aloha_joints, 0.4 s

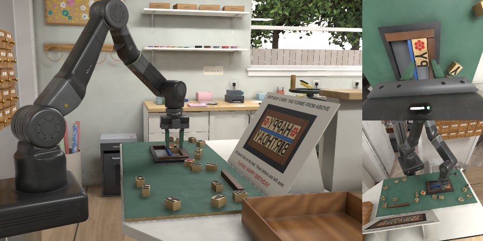R joints -21 44 84 0 52 -52, 567 123 43, 0 0 -100, 95 -30 0, 43. Torso joints 482. Camera -27 -1054 355, 46 87 -16, 88 -47 0
[-0.362, 0.768, 1.460, 0.002, 0.914, -0.907, 0.39, 0.482]

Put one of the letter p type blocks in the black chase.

[-0.361, 0.763, 1.458, 0.002, 0.922, -0.908, 0.36, 0.482]
